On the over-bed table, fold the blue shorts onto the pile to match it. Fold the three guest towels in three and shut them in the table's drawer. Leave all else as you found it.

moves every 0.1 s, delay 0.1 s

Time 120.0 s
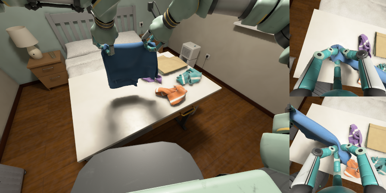C548 R506551379452575546587533536002t500494645i512509645m494501643e595512316 L458551372468579551537460584006t500513644i506498645m489492643e423497297 E492548

hold
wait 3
B501497501
B502491502
B504485504
B506479506
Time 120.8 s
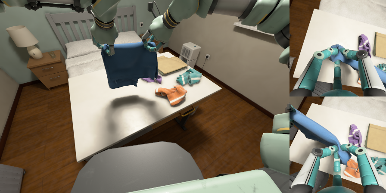C548 R506551379453575546587533536002t500494645i512509645m494501643e596512316 L458551372468579552536460584006t500513644i506498645m489492643e424497297 E492548

B508473508
B509467510
B510462511
B511457512
B513452514
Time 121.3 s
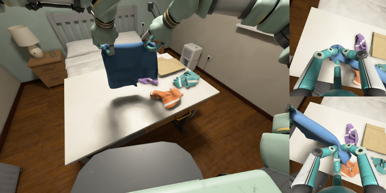C548 R506551379452575546587533536002t500494645i512509645m494501643e594512315 L458551372468580551537460584006t500513644i506498645m489492643e422497296 E492548

B515447515
B516443516
B517440517
B518437519
B519434520
